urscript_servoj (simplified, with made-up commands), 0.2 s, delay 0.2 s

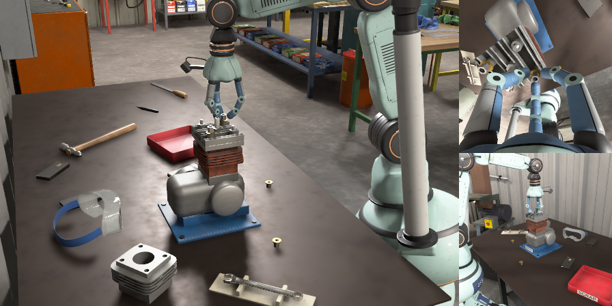R joints -24 0 94 -4 77 133, 379 160 267, 0 0 -100, -32 -95 0, 21, tips 0 -19 147, 16 9 146, -16 9 146. Torso joints 207. Base. Camera -63 1305 711, 32 -85 -41, -94 -35 0
servoj([-0.4240, 0.0059, 1.6381, -0.0728, 1.3365, 2.3270])
rq_move(218)
set_thumb([0.000, -0.019, 0.147])
set_index([0.016, 0.009, 0.146])
set_middle([-0.016, 0.009, 0.146])
set_torso([0.207])
set_base([0.000, 0.000, 0.0000])

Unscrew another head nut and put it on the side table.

servoj([-0.4241, 0.0040, 1.6429, -0.0729, 1.3330, 2.3284])
rq_move(235)
set_thumb([0.000, -0.013, 0.147])
set_index([0.012, 0.007, 0.146])
set_middle([-0.012, 0.007, 0.146])
